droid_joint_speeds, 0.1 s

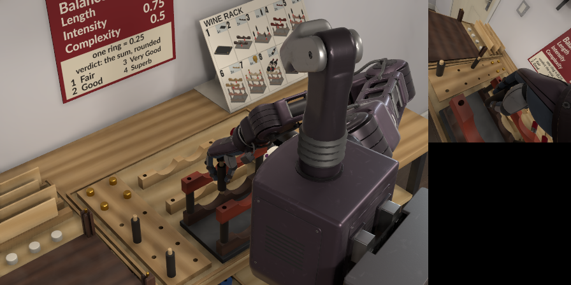R joints 52 77 -78 123 -141 46 -128, 428 -257 213, 1 1 -100, 98 22 1, 14, tips 12 25 104, 20 49 105, 5 52 105, -9 35 47, -18 35 43. Torso joints 866. Base. Camera -299 670 1209, 50 -62 -61, -78 -62 -1

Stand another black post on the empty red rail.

[-0.14, 0.70, 0.02, 0.11, 0.02, -0.36, 0.25, 1.00, 0.000, 0.000, 0.000, 0.000, 0.000, 0.000, 0.000, 0.000, 0.000, 0.000, 0.000, 0.000, 0.000, 0.000, 0.000, 0.000, 0.000, 0.000, 0.00]
